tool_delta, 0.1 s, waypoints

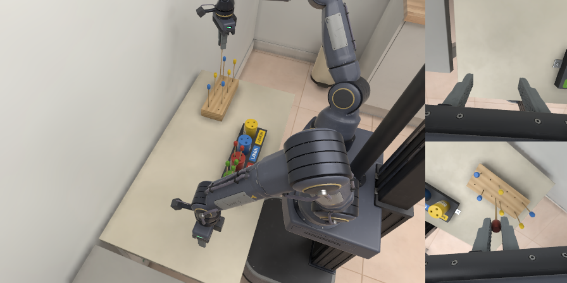R 51 695 989, -1 100 0, -34 0 94, 14. L 2 877 310, 0 100 0, 35 0 94, 70. Base. Camera 1023, 2 80 60, 100 -2 0

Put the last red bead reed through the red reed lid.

R505427480501500502496 L500500500499500499500 B500500500
